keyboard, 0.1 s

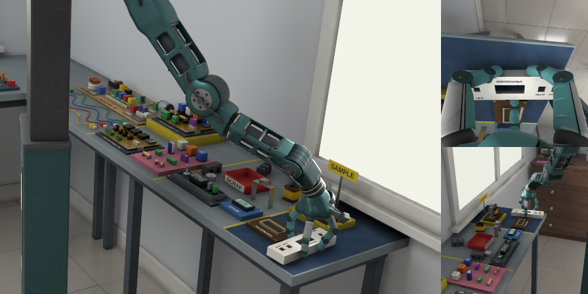R 300 796 1529, -2 100 1, -98 -1 -20, 63, tips 0 -34 150, 29 17 151, -45 26 152. Base. Camera 1622, 3 34 94, 100 -10 0

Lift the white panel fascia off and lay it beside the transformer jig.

> f1 w1 x15
